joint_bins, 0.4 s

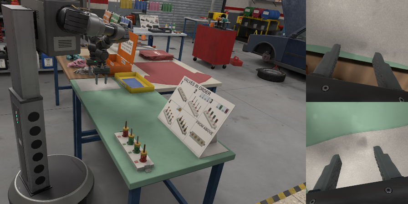R joints 78 -15 -118 77 -64 -5 -72, 419 73 52, 0 0 -100, -97 26 0, 56. L joints 83 33 -122 99 -55 -11 49, 473 267 54, 0 0 -100, -96 26 0, 56. Torso joints 843. Base. Camera -495 -1384 697, 65 64 -41, 73 -67 11

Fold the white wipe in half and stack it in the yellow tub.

122 128 128 122 128 125 123 130 123 126 127 123 131 127 125 130 128 128 128 128
